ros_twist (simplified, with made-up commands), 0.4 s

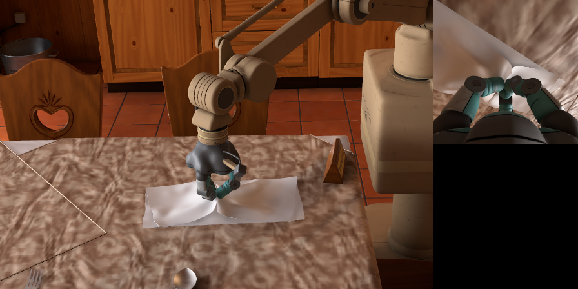R 555 591 816, 4 5 -100, 99 10 5, 0, tips 0 -14 114, 8 4 113, -8 4 112. Camera 424 1849 1603, 8 -88 -47, -100 -7 -5

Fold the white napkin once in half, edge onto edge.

twist: {linear: {x: 0.003, y: -0.012, z: 0.029}, angular: {x: 0.00, y: 0.00, z: 0.00}}
gripper: {position: 0.000}
thumb: {thumb_x: 0.000, thumb_y: 0.000, thumb_z: 0.000}
index: {index_x: 0.000, index_y: 0.000, index_z: 0.000}
middle: {middle_x: 0.000, middle_y: 0.000, middle_z: 0.000}
